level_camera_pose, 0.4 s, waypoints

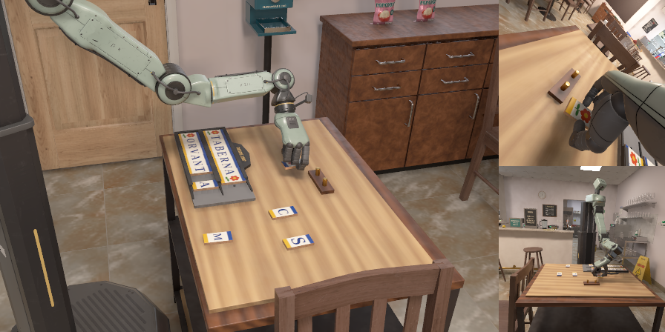R 149 899 1472, -6 100 -5, 33 -2 -94, 18, tips 22 30 129, 23 81 130, 8 52 80, -13 49 71. Base. Camera 944, 1 52 85, 100 -1 0
R537725618494600495533498406018t500500500i500500500m500500500r500500500 B500500500

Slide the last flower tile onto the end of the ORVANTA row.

R531721614495600493557498418003t500507498i501492497m500501496r500501497
